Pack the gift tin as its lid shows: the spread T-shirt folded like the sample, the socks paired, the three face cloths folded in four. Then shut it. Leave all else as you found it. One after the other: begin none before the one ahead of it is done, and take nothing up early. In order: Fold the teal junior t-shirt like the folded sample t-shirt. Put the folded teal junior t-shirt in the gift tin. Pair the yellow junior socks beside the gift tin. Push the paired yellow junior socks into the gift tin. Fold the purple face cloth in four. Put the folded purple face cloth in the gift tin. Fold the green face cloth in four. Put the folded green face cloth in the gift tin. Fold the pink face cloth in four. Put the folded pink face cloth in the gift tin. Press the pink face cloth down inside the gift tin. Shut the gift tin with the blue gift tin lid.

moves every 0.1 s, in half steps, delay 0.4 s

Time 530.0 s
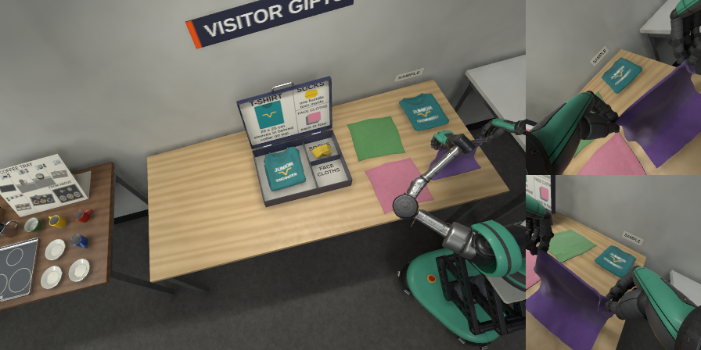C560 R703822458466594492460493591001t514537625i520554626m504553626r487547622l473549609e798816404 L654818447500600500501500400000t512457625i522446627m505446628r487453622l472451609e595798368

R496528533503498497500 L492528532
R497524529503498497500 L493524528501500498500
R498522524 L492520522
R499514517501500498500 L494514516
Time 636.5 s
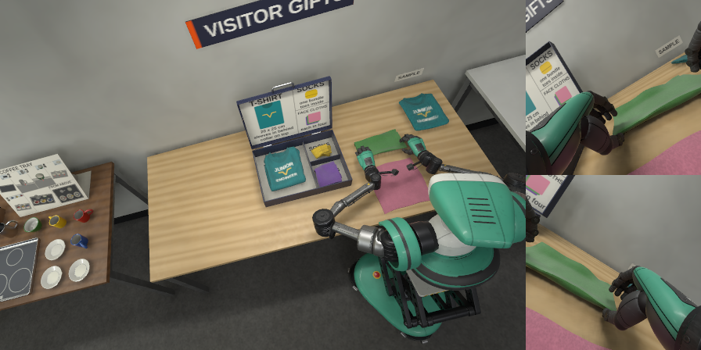C560 R626853474475582552482443580033t515522624i521571625m504570625r488570622l472572609e723832399 L577852463499582558518557420037t515477624i521425624m504426624r488429621l472428610e515817362

R500496497493500499500 L500494500493500499500
R500496500
R500498500498500499500
hold
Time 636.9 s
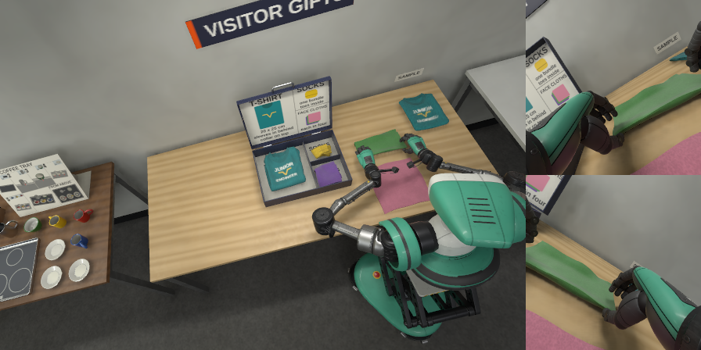C560 R626852473477585548481448583033t515523624i521571625m504570625r488571622l472573609e723831400 L577852462500585553519552416032t515477624i521429625m504429625r488429621l472427610e514815363

hold
R501496496497500500500 L499496494496502499500t500506500i500494500m500494500r500494500l500494500
R504492493493500499500 L499492489493502496500t500509500i500491500m500491500r500491500l500491500
R509486489488498498500e509478508 L498488483490502497500
R512484486484496497500 L498486480484502497500
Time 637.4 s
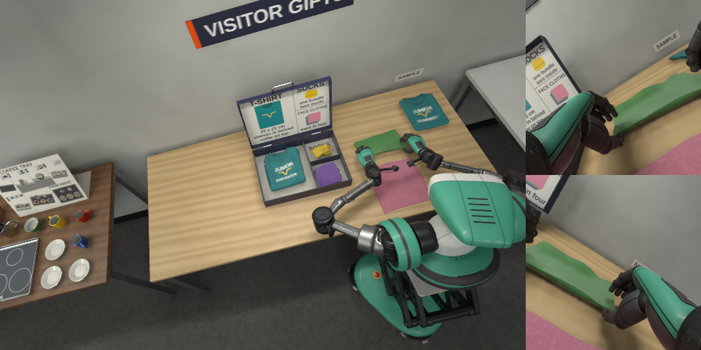C560 R626852473477586546481450584033t515523624i521571625m504570625r488571622l472573609e723831401 L577851462501586551519550415032t515477624i521429625m504430625r488429621l472427610e514814363

R513482485483496496500 L498482483481504497500r500499500
R513482487481496495500 L497482487483506496500
R512482492485494496500 L497482495486510498500
R512482495493492496500 L496482499489516501500
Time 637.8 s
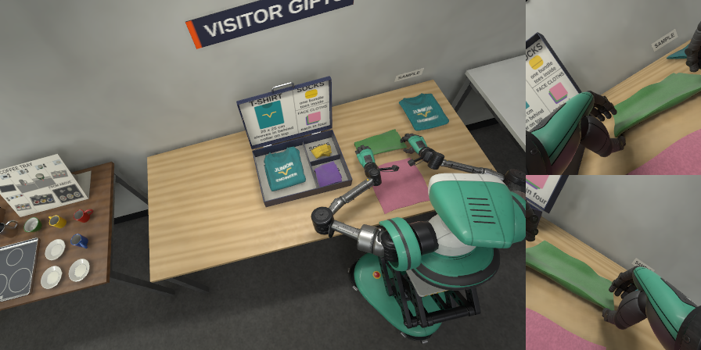C560 R627850471478589540480455587033t515523624i521571625m504570625r488571622l472573609e725827402 L576850460503589546519544412048t515485624i521421625m504421625r488420621l472419610e513812362

R515484494495490496500 L496480502492520504500
R514484496495490496500 L497480503493520505500
R515484497494490495500 L496482505495520503500
R514486499495488493500 L495482506493520502500
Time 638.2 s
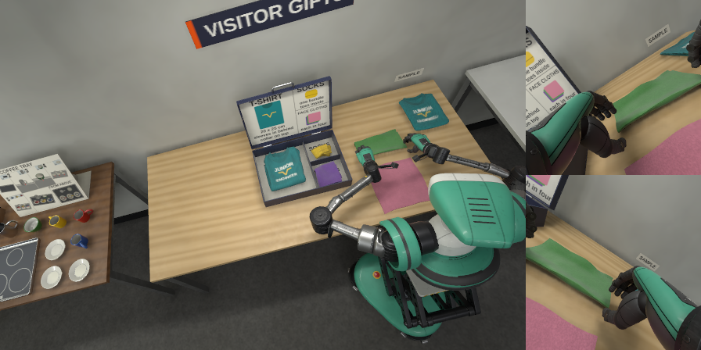C560 R630847469479593529475466591033t515523624i521571625m504570625r488571622l472573609e727823403 L576847457507594535514533407050t515486624i521421625m504421625r488420621l472418610e511807361

R516486500497488495500 L495482506493520502500
R516486500495490496500 L496482507492520504500
R517486498495490496500 L496484507492520504500
R516486500495490496500 L498484509495520503500
